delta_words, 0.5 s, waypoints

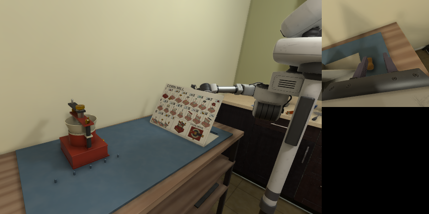R 207 344 1174, -44 69 57, 79 0 62, 44. Base. Camera 1362, 2 30 95, 100 -7 0

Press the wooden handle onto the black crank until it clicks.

R left 23 down 52 near 28 tipaway 4 tipleft 4 B500500500
